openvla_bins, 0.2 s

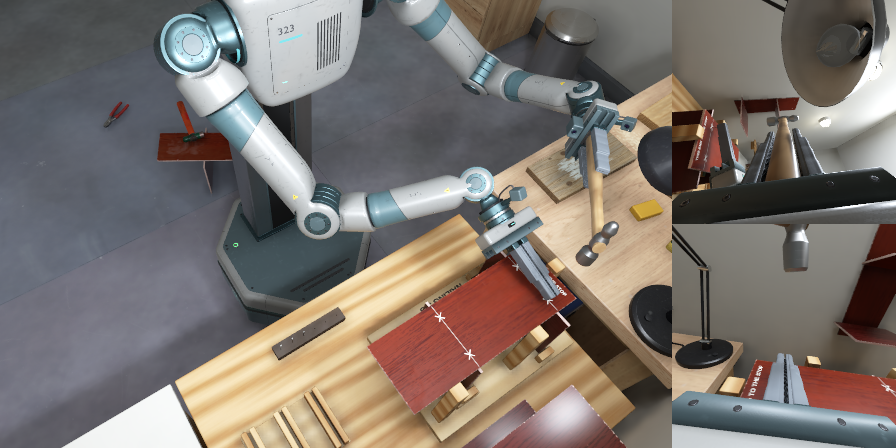R 426 135 1062, 52 83 -18, -84 45 -31, 3. L 498 -93 1020, -24 70 -67, 18 -64 -74, 32. Base. Camera 1987, 3 -52 -85

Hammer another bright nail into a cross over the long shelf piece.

129 130 131 128 128 128 9 128 128 128 128 128 128 43 128 128 128
